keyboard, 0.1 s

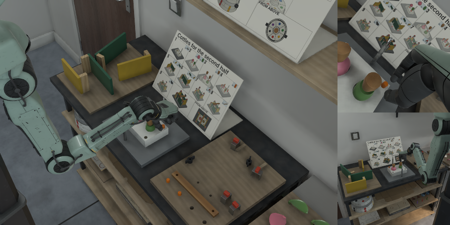R -20 1339 1197, 5 100 6, 64 -8 77, 10, tips 20 35 149, 21 77 150, 8 53 87, -14 48 80. Camera 1434, 0 73 69, 100 0 0

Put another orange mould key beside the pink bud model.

> d3 s17 e3
